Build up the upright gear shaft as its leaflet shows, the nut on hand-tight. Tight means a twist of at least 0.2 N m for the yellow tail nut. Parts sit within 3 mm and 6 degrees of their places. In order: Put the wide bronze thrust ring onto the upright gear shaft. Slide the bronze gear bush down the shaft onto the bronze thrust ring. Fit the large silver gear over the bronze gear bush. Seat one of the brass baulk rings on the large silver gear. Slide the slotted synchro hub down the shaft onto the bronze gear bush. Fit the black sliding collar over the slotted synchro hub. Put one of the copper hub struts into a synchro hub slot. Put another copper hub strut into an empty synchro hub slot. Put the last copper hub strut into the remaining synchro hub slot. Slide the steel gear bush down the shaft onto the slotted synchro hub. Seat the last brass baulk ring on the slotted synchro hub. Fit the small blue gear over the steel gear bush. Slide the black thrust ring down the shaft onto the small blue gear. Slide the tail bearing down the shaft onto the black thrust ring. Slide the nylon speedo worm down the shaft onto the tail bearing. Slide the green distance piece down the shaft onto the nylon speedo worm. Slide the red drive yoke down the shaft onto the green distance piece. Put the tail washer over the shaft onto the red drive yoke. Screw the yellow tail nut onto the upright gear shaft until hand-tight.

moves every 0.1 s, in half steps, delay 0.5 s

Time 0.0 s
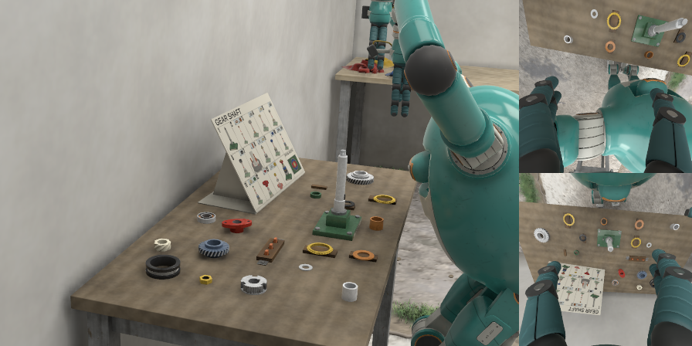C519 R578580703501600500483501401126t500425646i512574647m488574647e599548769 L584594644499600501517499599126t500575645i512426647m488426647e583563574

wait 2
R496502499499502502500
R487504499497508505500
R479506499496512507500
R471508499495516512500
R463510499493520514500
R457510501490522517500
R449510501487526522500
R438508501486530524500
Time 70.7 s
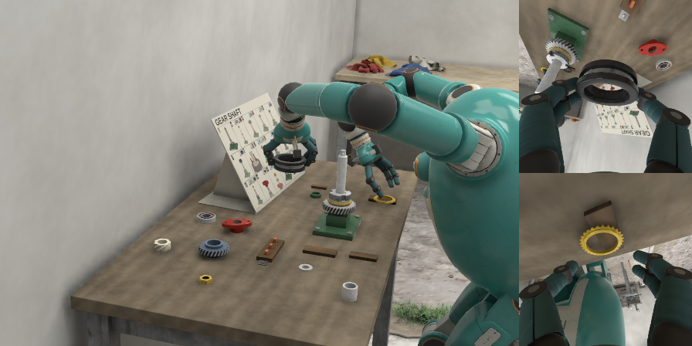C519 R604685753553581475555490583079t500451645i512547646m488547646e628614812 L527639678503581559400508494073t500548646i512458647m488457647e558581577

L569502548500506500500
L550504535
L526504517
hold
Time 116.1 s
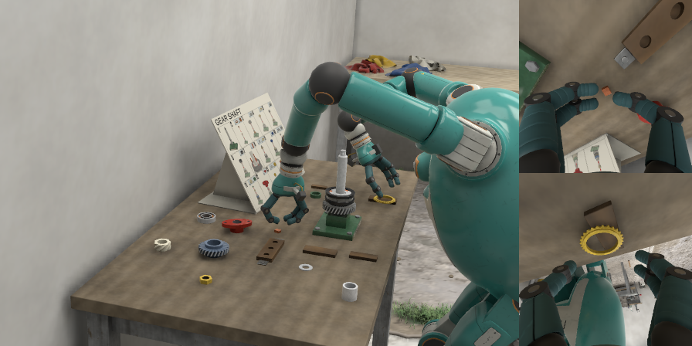C519 R604685753553581475555490583090t500446646i512552647m488553648e628614812 L522689687489599509408493461018t500518629i512483630m488483631e542581628

R498500499t500505500i500495500m500494500 L499496498
R488500493501498502500t500512500i500489500m500488500 L500484487504502501500e500496466
R476498489501496504500t500512500i500489500 L501468475511504501500e501496429
R470498482501496504500t500509499i500490499m500489499 L500450458518506499500e509492399
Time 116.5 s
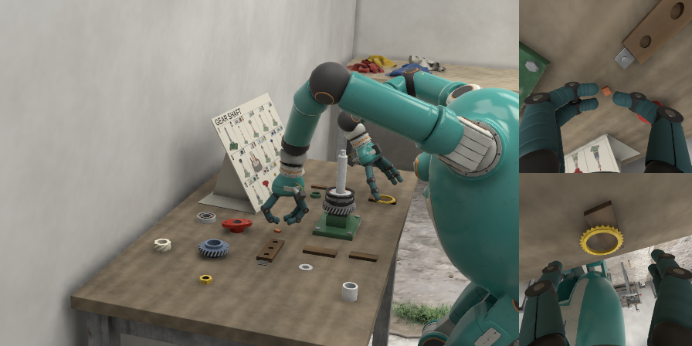C519 R604685753553581475555490583126t500426646i512573647m488573647e628614812 L522689687489599509408493461018t500518629i512483630m488483631e542581628

R465498479502496506500t500506499i500490499m500489499 L501434449523508499500e522486380
R455498476502496508500t500505500i500489500m500489500 L502424445525510499500
R450498473502494508500t500506500i500488500m500488500 L502424443525510499500
R446498473502494508500t500507500i500488498m500487495 L501420441525510499500
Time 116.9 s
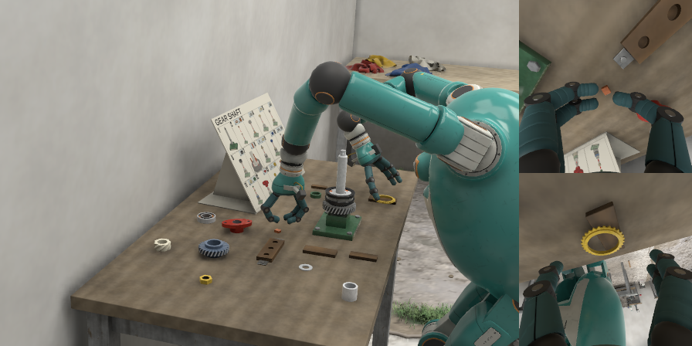C519 R603685752553581475554490583120t500431646i512568647m488567647e627615812 L522687687489599510408494462018t500518629i512483630m488483631e542581625

R446498473502494508500t500508500i500488494m500488492 L501422441524510497500
R445500471502494508500t500508500i500488488m500487485 L501422441526510496500
R445500471502492508500t500508499i500487486m500488488 L502424443526510496500
R447498470502492508500t500509495i500489489m500489492 L500428444524510497500
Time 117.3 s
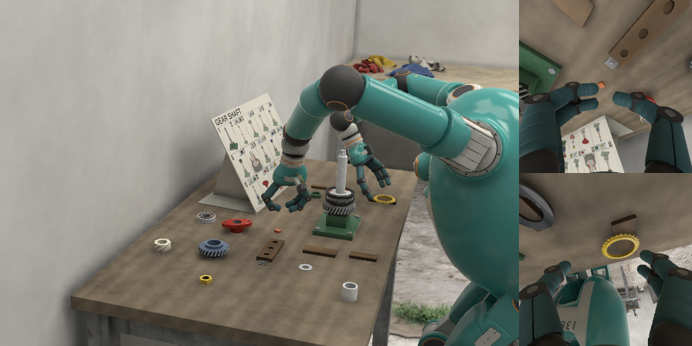C519 R595684748550584478552491585096t500442646i512555647m488553646e619617809 L522674676490596526406499467018t500518629i512483630m488483631e547578600

R446498473503494510500t500509491i500489494m500489497 L500444450522508496500
R446498473503494510500t500510488i500490498m500488499 L501486468514506498500
R447498470500494508500t500512488i500490500m500495500 L500518485508502500500
R447500470500494508500t500510492i500495500m500495500 L499518496
